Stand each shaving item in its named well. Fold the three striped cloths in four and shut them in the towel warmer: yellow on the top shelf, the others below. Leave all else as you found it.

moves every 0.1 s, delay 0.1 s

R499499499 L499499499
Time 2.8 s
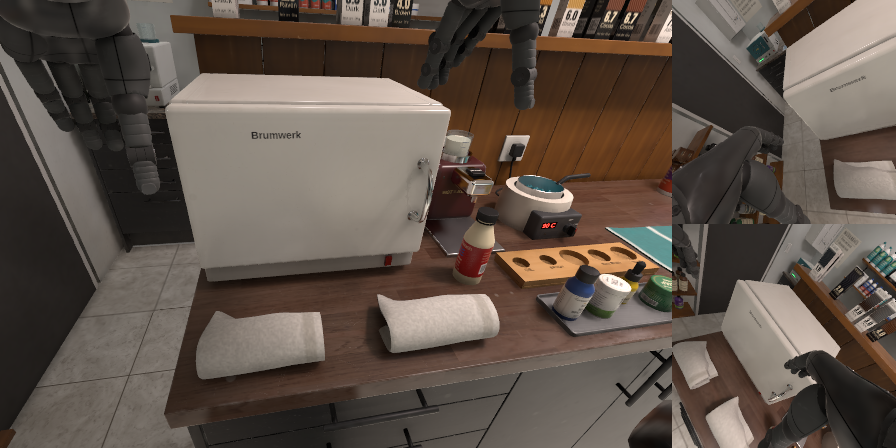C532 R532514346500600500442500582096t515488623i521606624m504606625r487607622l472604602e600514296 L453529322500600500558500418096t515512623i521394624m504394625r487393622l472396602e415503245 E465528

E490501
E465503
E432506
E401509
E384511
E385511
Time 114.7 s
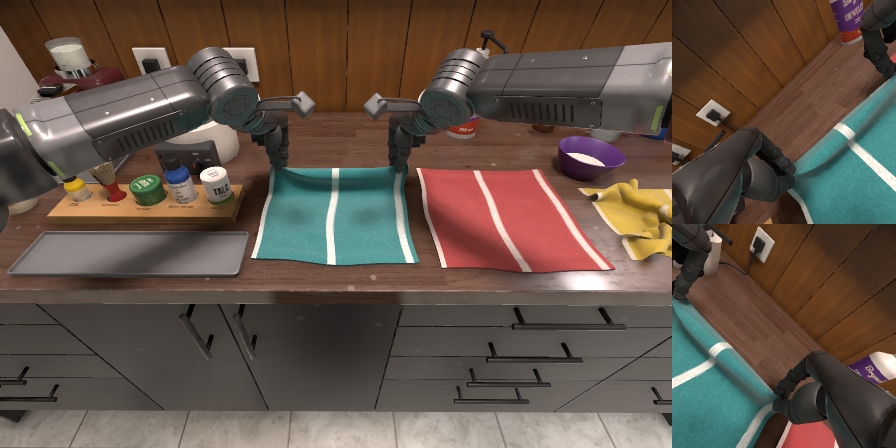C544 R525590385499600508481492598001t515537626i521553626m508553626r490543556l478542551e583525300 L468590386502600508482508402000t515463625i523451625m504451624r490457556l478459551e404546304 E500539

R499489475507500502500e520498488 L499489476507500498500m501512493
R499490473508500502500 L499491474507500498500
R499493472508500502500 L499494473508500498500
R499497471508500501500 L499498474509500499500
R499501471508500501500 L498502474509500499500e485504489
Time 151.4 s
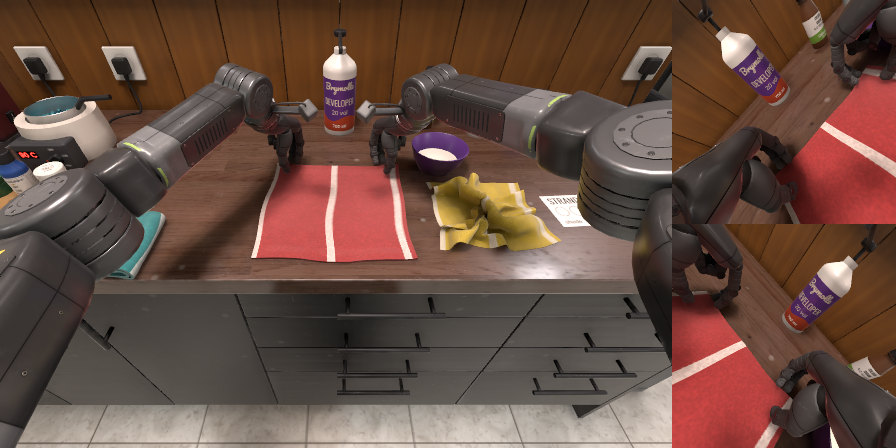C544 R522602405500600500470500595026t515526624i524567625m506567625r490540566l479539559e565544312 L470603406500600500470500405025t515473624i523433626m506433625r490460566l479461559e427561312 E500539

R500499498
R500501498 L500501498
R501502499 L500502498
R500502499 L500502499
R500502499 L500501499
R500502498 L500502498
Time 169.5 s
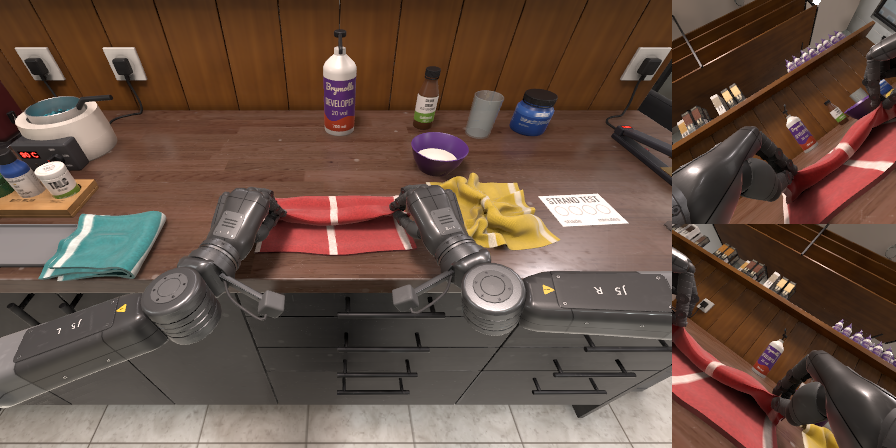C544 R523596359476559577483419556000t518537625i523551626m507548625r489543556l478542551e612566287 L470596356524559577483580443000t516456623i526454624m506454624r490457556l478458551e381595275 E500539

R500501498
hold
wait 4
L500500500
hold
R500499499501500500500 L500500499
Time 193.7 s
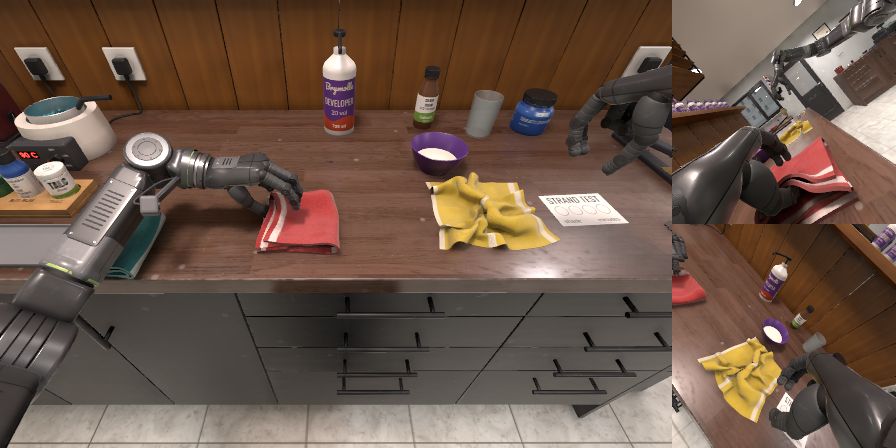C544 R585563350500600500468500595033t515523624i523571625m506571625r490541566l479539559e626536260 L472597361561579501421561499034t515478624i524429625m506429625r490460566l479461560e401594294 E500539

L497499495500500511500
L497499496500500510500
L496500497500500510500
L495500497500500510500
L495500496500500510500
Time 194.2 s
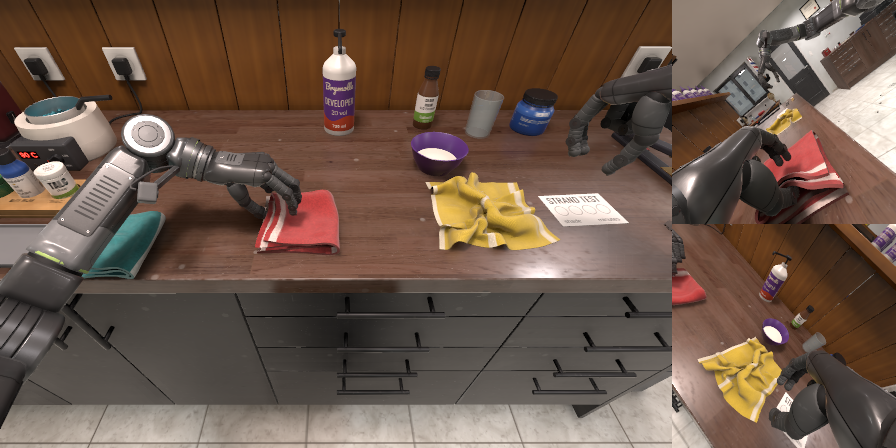C544 R585563350500600500468500595033t515523624i523571625m506571625r490541566l479539559e626536260 L471597360545589501411545499034t515478624i524429625m506429625r490460566l479461560e399590295 E500539

L494500496500500511500
L489500497500500509500
L480499497500500506500
L473499498500499504500e486492494
L471496499501498503500
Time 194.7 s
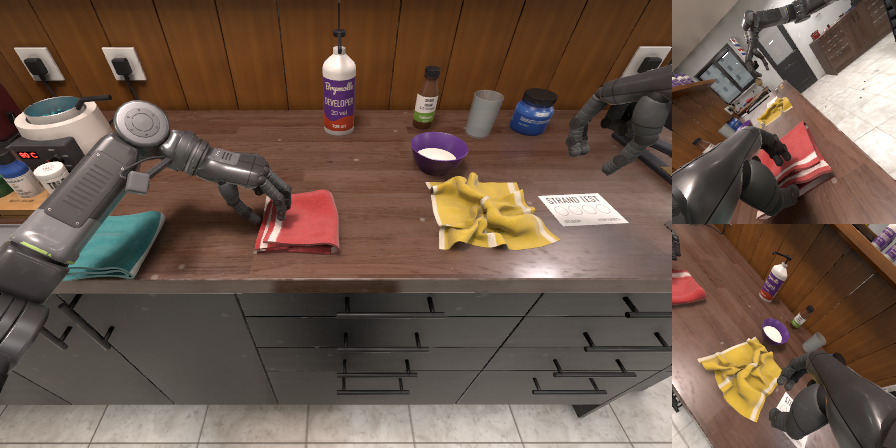C544 R585563350500600500468500595033t515523624i523571625m506571625r490541566l479539559e626536260 L464598358531595500405531499034t515478624i524429625m506429625r490460566l479461560e396585296 E500539

L477492500500496503500
L486486501499494504500
L493483502499491504500
L496482503500490504500
L496482502500490504500
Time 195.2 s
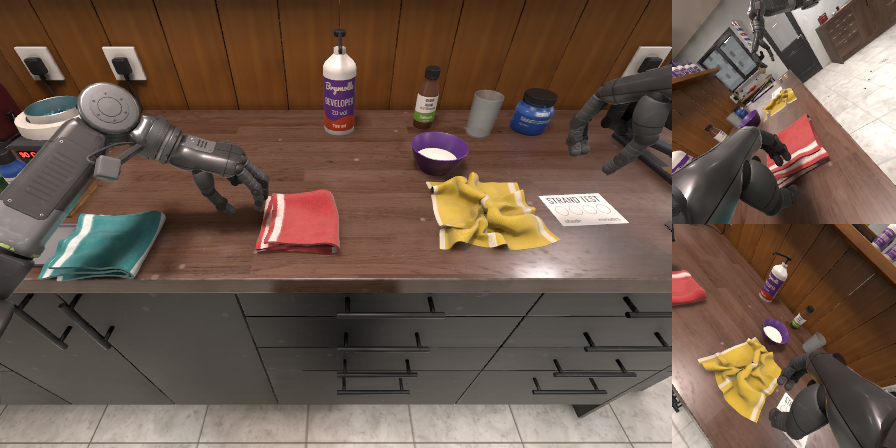C544 R585563350500600500468500595033t515523624i523571625m506571625r490541566l479539559e626536260 L455593359525597503404525488034t515478624i524429625m506429625r490460566l479461560e391580293 E500539

L496482502500491504500
L496483502500490504500
L497485501499490503500
L498485501499490503500
L498486500499490503500
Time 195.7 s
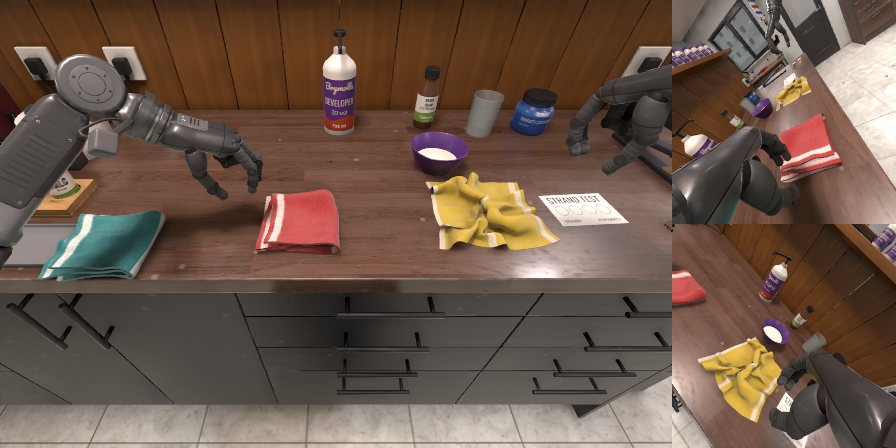C544 R585563350500600500468500595033t515523624i523571625m506571625r490541566l479539559e626536260 L454585361518598505406519472034t515478624i524429625m506429625r490460566l479461560e389575293 E500539

L499485500499490503500
L499487500499490502500
L499486500499490502500
L498487500499490503500
L498487500499491503500
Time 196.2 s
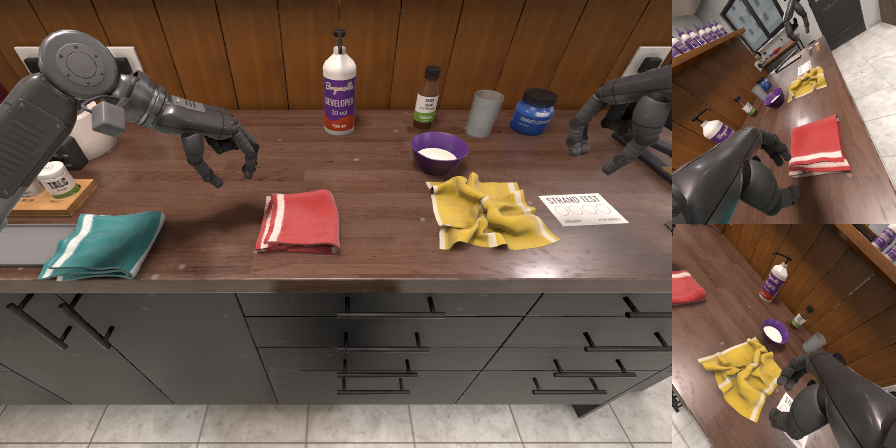C544 R585563350500600500468500595033t515523624i523571625m506571625r490541566l479539559e626536260 L453578361512599506412514455034t515478624i524429625m506429625r490460566l479461560e387571294 E500539

L499489500499492502500
L499491500500493501500
L499493499500495501500
L499496499
hold
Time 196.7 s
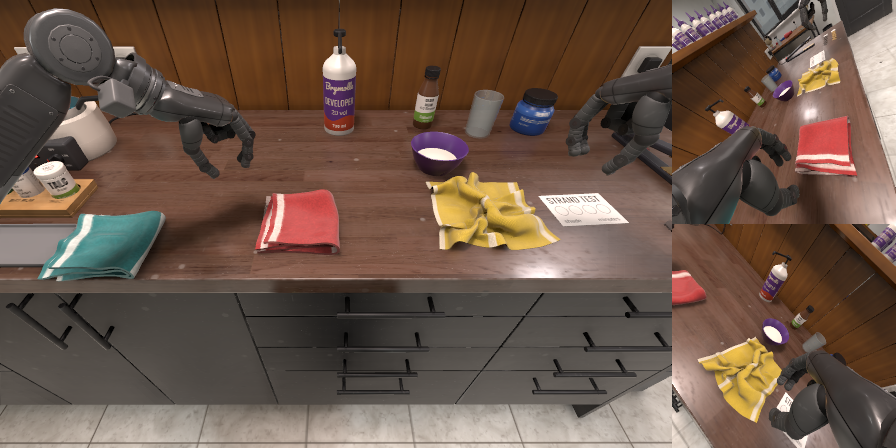C544 R585563350500600500468500595033t515523624i523571625m506571625r490541566l479539559e626536260 L453574362508599506417510445034t515478624i524429625m506429625r490460566l479461560e387568294 E500539

hold
hold
B500497500
B500490500
B500479500
B499467500
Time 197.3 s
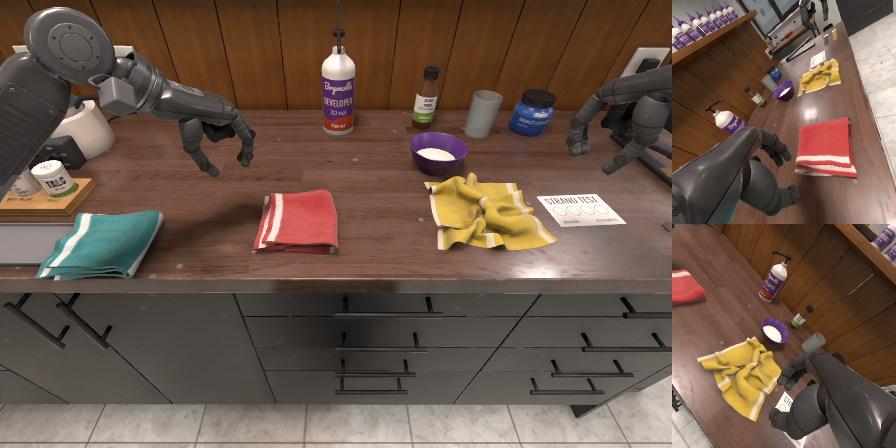C544 R586562350501600500468500595033t515523624i523571625m506571625r490541566l479539559e626536260 L453574362509599506417511445034t515478624i524429625m506429625r490460566l479461560e388567294 E500539

B499456499
B499449499
B499443499
L499499499 B499439500
B499437500
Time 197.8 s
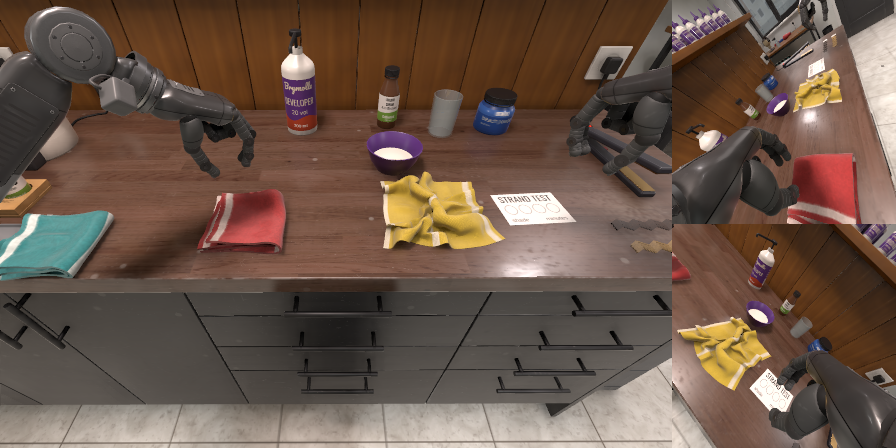C544 R585563350500600500469500595033t515523624i523571625m506571625r490541566l479539559e623536260 L453574362508599506417510445034t515478624i524429625m506429625r490460566l479461560e384567294 E500539

B499440500
B499443499
B499448499
B499456500
B500466500
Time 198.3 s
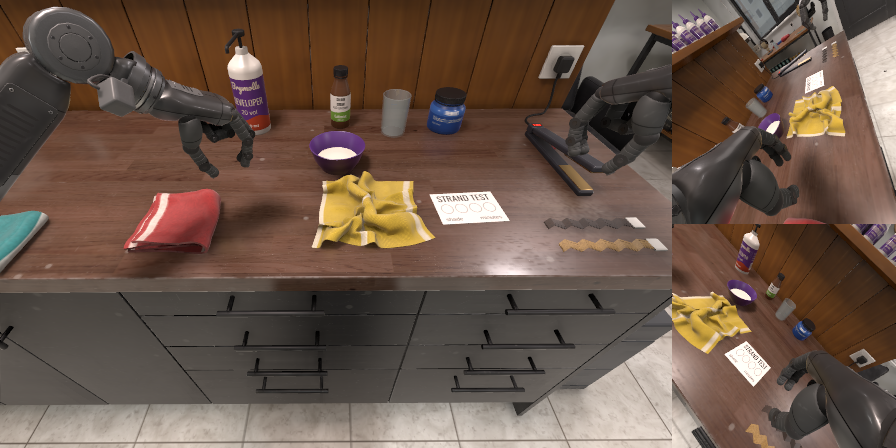C544 R585563350500600500468500595033t515523624i523571625m506571625r490541566l479539559e623536260 L452574362508599506417510445034t515478624i524429625m506429625r490460566l479461560e384567294 E500539

B500477500
B500488500
hold
hold
hold
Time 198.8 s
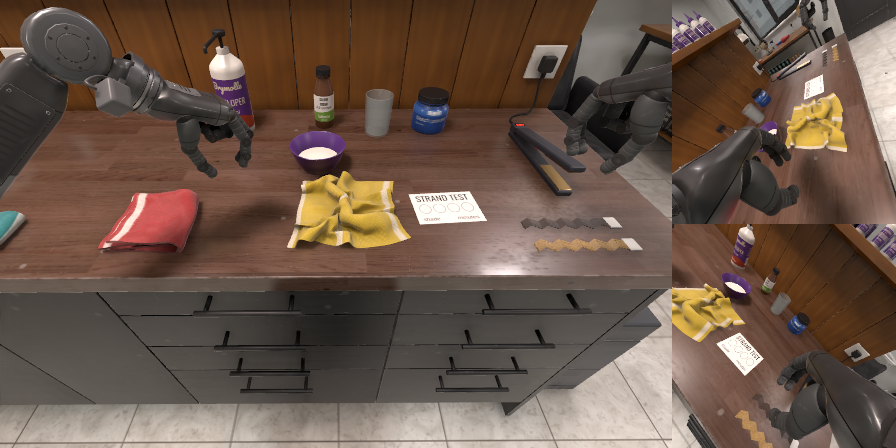C544 R584563350500600500468500595033t515523624i523571625m506571625r490541566l479539559e625536260 L452574362508599506417510445034t515478624i524429625m506429625r490460566l479461560e387567294 E500539

hold
R503500499
hold
hold
hold
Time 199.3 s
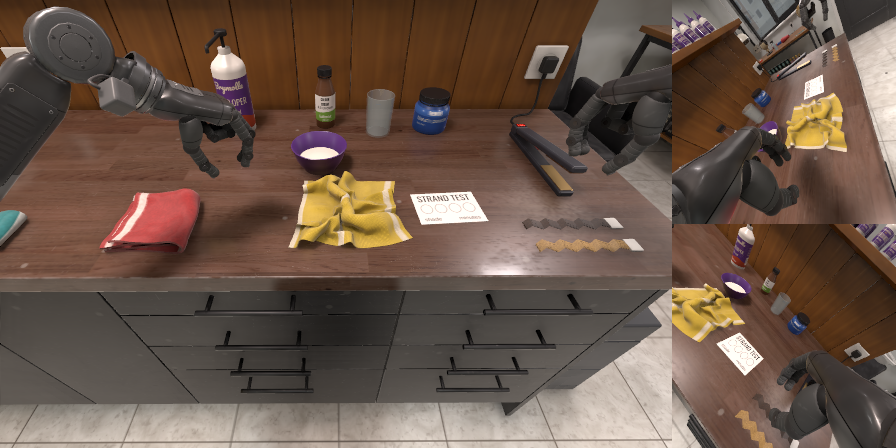C544 R585563350500600500468500595033t515523624i523571625m506571625r490541566l479539559e626536260 L453574362508599506417510445034t515478624i524429625m506429625r490460566l479461560e387567294 E500539

R492501500t500503500i500498500m500497500 L501501498501498499500
R484504501t500505499i500499500m500498499 L505502497501496499500
R476508502t501513497i500495499m500494498r500500498l500500498 L508505496501493499500
R470509502500499500500t500499500i500501500m500499500r500499500l500500501 L511506495502491498500
R465512503t500507499i500497500m500496500r500500499l500500499 L512508494502490498500
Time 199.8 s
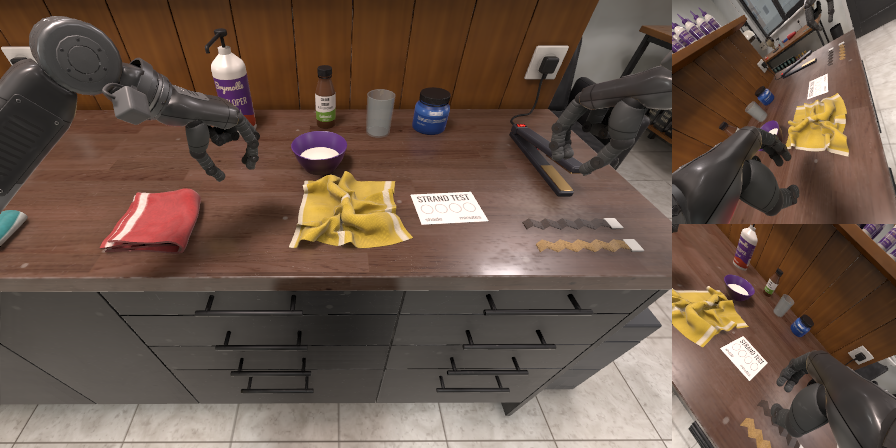C544 R579565351500600500468500595021t516531623i523568624m506567624r490541565l479539559e625536262 L455575361509599508422512439034t515478624i524429625m506429625r490460566l479461560e387568294 E500539

R462512503t499495502i500501501m500502501r500500501l500500501 L514507494503490498500
R460513503501499500500t500504500i500498500m500498500e489491517 L515508494503489497500
R460513503t500495501i501500500m500502500e488490517 L515508494502489497500
R460514504500499500500m500501500e485489520 L515508493502488497500
R461514504i500501500 L515508494503489498500
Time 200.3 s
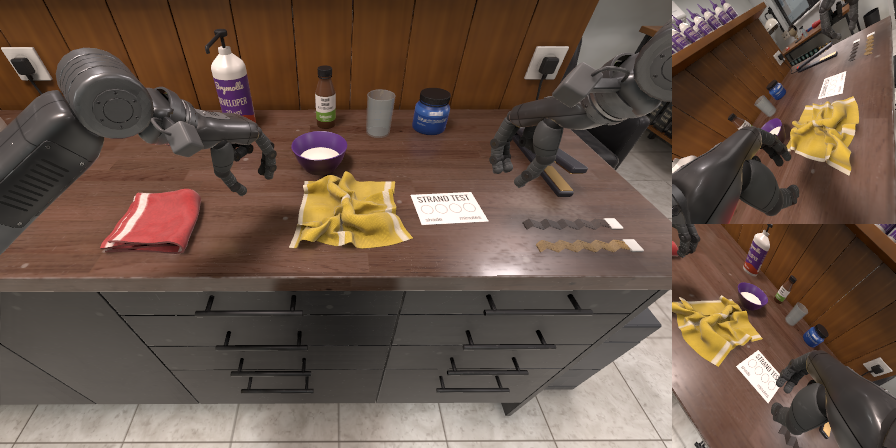C544 R559572353500600500467500594023t515529624i524567625m506567625r490540566l479539560e620532270 L463580359511598514435518426034t515478624i524429625m506429625r490460566l479461560e386572292 E500539

R461514504 L515508494503489498500
R461513503501499500500t500499500 L515508494503489498500
R461513503 L515509494502488498500
R461514503 L516510494502488498500
R462517504500499501500e477496523 L516511496503489498500
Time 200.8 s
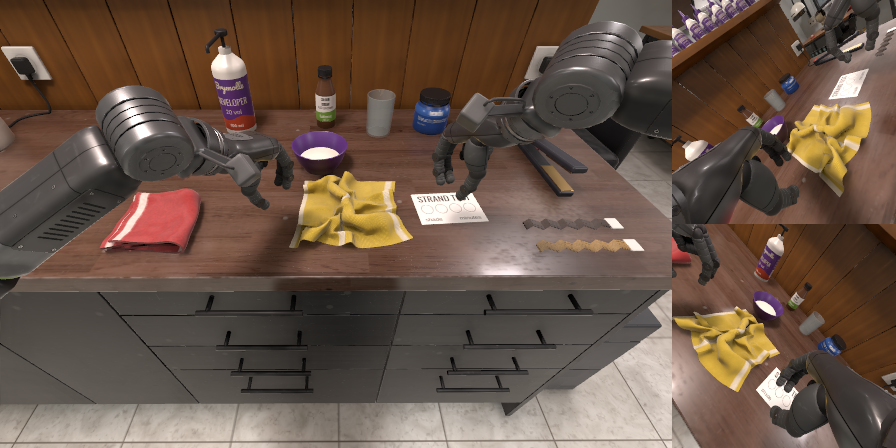C544 R540580355501600500466500594026t515526624i524568625m506567625r490540566l479539560e611529281 L471585357511597521452523415034t515478624i524429625m506429625r490460566l479461560e389575293 E500539

R465520504 L515514497504489498500
R469525504 L515518498503490498500
R473529503 L513521498503491499500
R483529502501500500500 L508522499502494500500
R493526500 L504521499
